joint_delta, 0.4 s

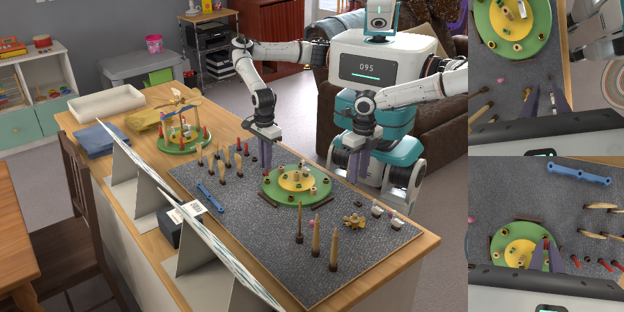R joints 103 42 -112 103 -83 75 -107, 459 -201 108, 0 0 -100, -26 -96 0, 12. L joints 116 30 -119 117 -76 67 -27, 378 110 135, 0 -1 -100, -96 27 -1, 32. Torso joints 389. Base. Camera 1406 550 889, -62 -59 -52, -66 75 -7

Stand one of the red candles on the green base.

R493494499499495491506488 L491615436524440490419500 B500500500
